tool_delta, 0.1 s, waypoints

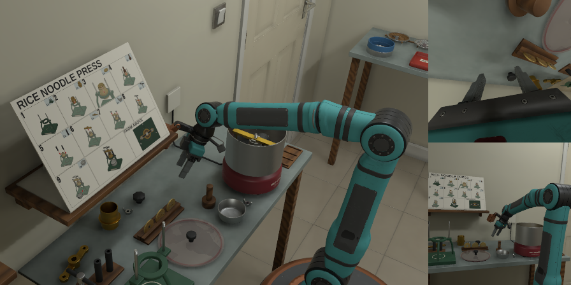R -47 1083 1366, -40 90 -14, 15 -9 -98, 64. Camera 1189, 3 58 82, 100 -6 0

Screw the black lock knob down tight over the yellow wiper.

R470511546495495476500
